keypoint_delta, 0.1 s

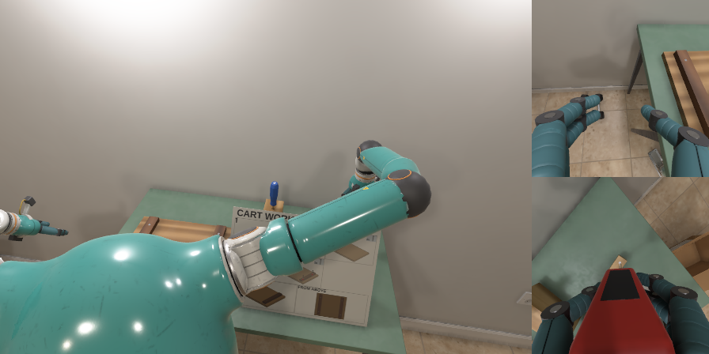R 322 707 771, 4 100 1, 65 -2 -76, 35, tips 0 -26 144, 12 27 146, -12 27 146. L -642 753 705, 16 78 61, 97 -1 -25, 56, tips 0 37 145, 12 -36 147, -12 -36 146. Base. Camera 886, 2 60 80, 100 -3 0

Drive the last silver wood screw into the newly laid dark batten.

R500506500510500489490500511t500534485i500471490m500473491 L500500500504500498495500501t500500500i500500500m500500500 B500500500
